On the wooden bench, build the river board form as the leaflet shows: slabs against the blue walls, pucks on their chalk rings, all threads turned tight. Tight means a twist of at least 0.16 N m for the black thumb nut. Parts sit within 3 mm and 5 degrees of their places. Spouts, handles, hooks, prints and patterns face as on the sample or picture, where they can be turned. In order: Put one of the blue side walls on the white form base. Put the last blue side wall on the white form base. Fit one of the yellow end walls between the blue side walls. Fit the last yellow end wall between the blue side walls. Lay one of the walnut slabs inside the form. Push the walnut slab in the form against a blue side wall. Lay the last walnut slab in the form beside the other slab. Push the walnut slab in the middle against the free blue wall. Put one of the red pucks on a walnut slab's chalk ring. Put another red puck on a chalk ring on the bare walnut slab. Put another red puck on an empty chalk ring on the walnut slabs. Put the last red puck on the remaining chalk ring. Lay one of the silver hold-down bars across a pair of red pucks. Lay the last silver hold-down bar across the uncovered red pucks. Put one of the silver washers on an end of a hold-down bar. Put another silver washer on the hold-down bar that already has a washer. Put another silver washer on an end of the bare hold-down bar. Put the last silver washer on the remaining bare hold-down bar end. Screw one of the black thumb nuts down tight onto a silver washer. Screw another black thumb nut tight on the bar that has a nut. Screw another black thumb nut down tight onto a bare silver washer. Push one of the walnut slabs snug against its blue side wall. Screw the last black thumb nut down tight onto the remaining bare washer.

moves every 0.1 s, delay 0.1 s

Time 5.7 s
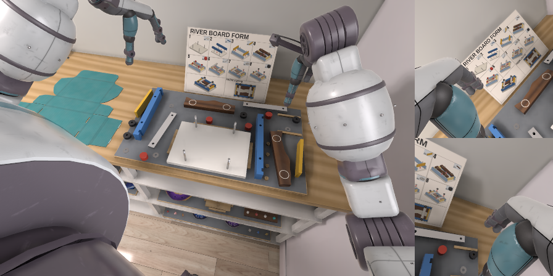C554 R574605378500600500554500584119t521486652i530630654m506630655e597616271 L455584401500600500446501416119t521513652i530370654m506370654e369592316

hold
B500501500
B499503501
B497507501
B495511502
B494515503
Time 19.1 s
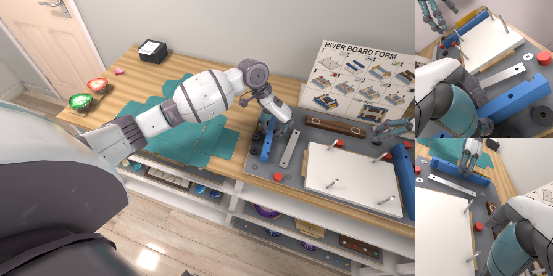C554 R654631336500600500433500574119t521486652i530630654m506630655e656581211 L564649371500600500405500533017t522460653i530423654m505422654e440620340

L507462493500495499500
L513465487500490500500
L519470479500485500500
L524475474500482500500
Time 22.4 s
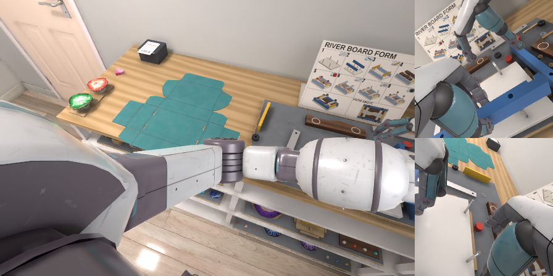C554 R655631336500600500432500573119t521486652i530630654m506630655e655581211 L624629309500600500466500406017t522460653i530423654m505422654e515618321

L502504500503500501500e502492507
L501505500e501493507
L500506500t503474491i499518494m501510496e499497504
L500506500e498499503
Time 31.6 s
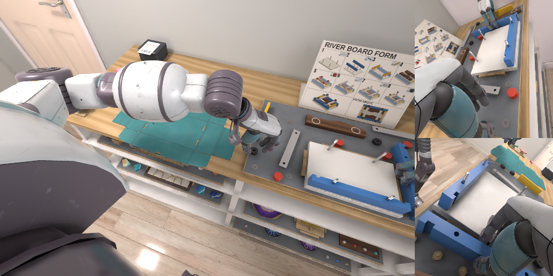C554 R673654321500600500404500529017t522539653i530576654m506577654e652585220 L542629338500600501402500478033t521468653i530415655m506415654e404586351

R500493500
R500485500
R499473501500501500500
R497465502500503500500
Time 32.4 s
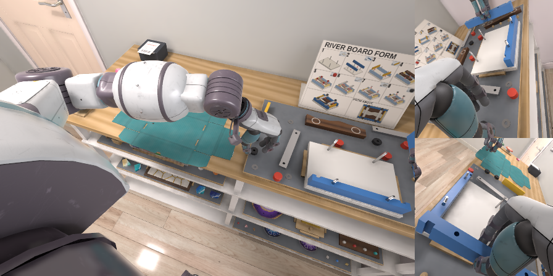C554 R670634323500600500409501541017t522539653i530576654m506577654e655580215 L542629338500600501402500478033t521468653i530415655m506415654e403586351

R481486512500521501500
R481495512501521501500 L500500500
R481499512501521500500
R482499512501521500500
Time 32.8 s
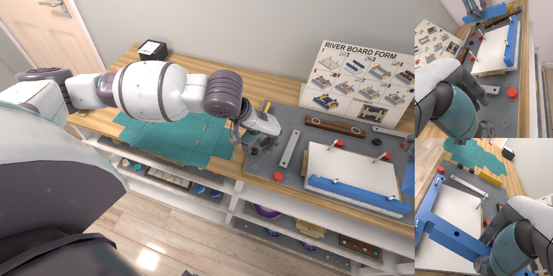C554 R662629328500600499424500565017t522539653i530576654m506577654e657579209 L542629338500600501402500478033t521468653i530415655m506415654e403586351

R482500512501521500500
R481500512501521500500
R480500513501521500500
R481500513501520500500e501499493
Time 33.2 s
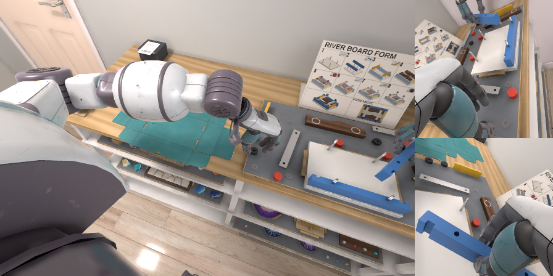C554 R655628333500600499446501584017t522539653i530576654m506577654e657580204 L542629338500600501402500478033t521468653i530415655m506415654e403586351

R482501512501520500500
R482500512501521500500
R481499512501521500500
R481500512501520500500
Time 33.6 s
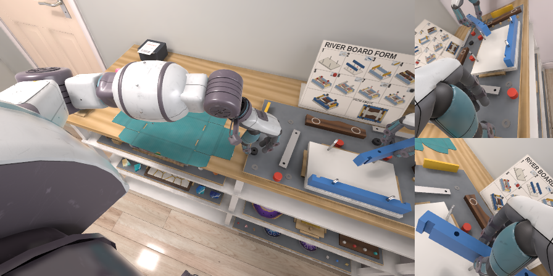C554 R647628338500600500473500596017t522539653i530576654m506577654e657580202 L542629338500600501402500478033t521468653i530415655m506415654e403586351

R481500512500520500500
R481500512500521500500
R481499513500521500500
R481500513501520500500
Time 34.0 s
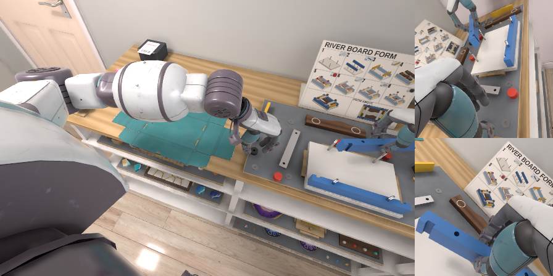C554 R640629343500600500501500600017t522539653i530576654m506577654e656582204 L542629338500600501402500478033t521468653i530415655m506415654e403586351

R483499511501519499500
R485500510500517499500
R488499508500514499500
R490500506500510500500
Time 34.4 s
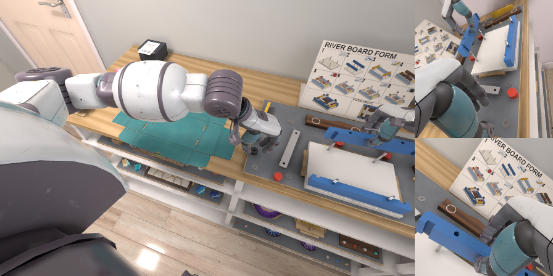C554 R633629347500600500527500596017t522539653i530576654m506577654e653587210 L542629338500600501402500478033t521468653i530415655m506415654e404586351

R495502503500506500500
R498504501
R499504500
hold
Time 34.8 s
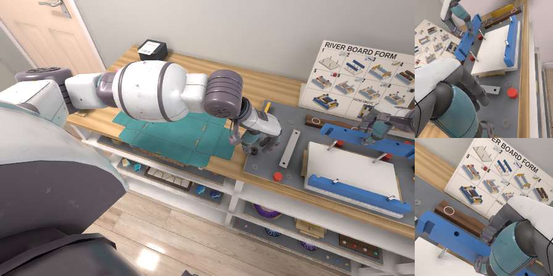C554 R631630348500600500534500594017t522539653i530576654m506577654e652590213 L542629338500600501402500478033t521468653i530415655m506415654e403586351

hold
R500499500
hold
R500500500
R500503499500500499500e501498499
R500505499
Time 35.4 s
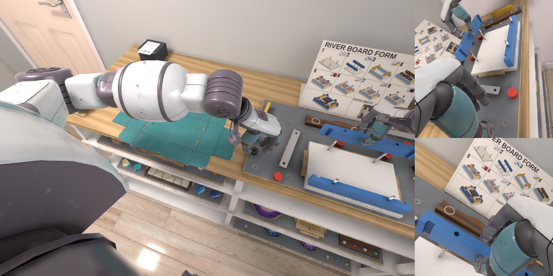C554 R631630349500600500534500594017t522539653i530576654m506577654e651590213 L542629338500600501402500478033t521468653i530415655m506415654e403586351

R500506499
R500506499
R500506499
R500505500
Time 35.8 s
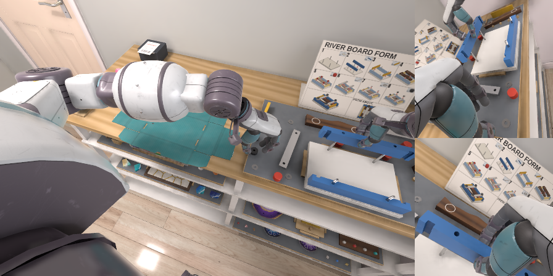C554 R631633348501600500534499594017t522539653i530576654m506577654e651590213 L542629338500600501402500478033t521468653i530415655m506415654e403586351

R500505500
R499506500
R500506500
R500506500
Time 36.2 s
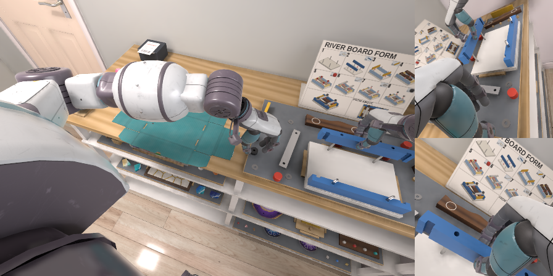C554 R631635348501600500534499594017t522539653i530576654m506577654e651591212 L542629338500600501402500478033t521468653i530415655m506415654e403586351

R500505500
R500505500
R500505500
R500505500
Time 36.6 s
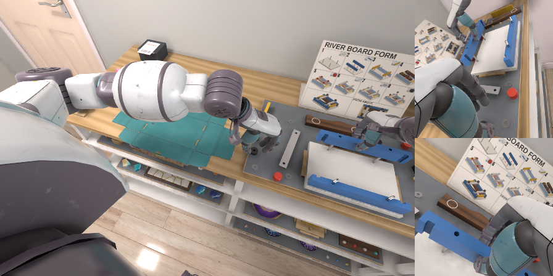C554 R631638348501600500534499594017t522539653i530576654m506577654e650592212 L542629338500600501402500478033t521468653i530415655m506415654e403586351

R500506500
R500506500
R500506500
R500506500
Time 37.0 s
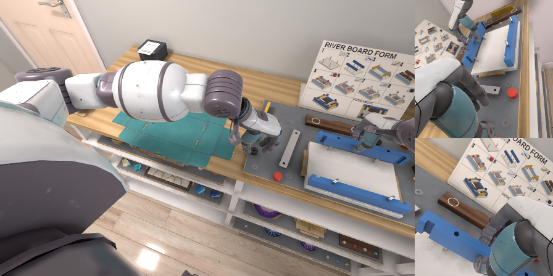C554 R631640348501600500534499594017t522539653i530576654m506577654e650593212 L542629338500600501402500478033t521468653i530415655m506415654e403586351

R500505500
R500505500
R500505500
R500506500
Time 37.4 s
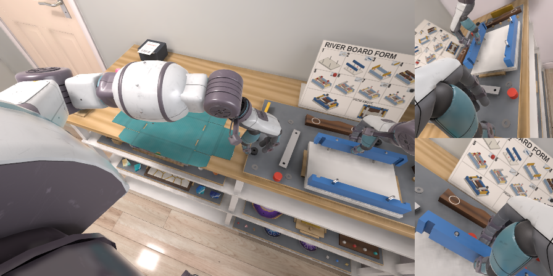C554 R631643348501600500534499594017t522539653i530576654m506577654e649594212 L542629338500600501402500478033t521468653i530415655m506415654e403586351

R500506500
R500505500
R500505499
R500506500
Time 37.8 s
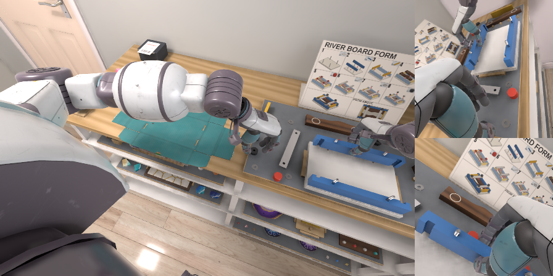C554 R631645348501600500534499594017t522539653i530576654m506577654e649595211 L542629338500600501402500478033t521468653i530415655m506415654e403586351

R500506500
R499506500
R500506500
R500506500
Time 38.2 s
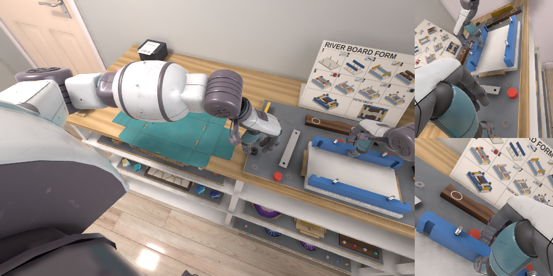C554 R631648348501600500534499594017t522539653i530576654m506577654e648596211 L542629338500600501402500478033t521468653i530415655m506415654e403586351

R500504500
hold
hold
Rt504527491i499482494
Rt502513496i500491497m500496498
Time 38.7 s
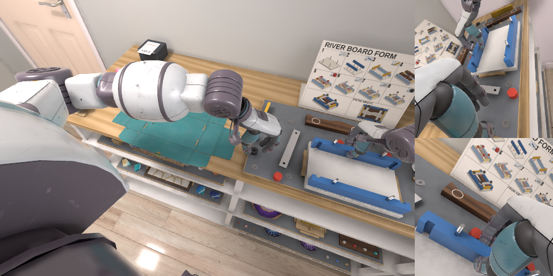C554 R631649348501600500534499594017t522539653i530576654m506577654e648597211 L542629338500600501402500478033t521468653i530415655m506415654e404586351

Rt500500499i501500500m500500501
R500499500t500499500i500501500m500501500
R500498500m500501500
R500493500t500501500i500501500m500501500e503494500
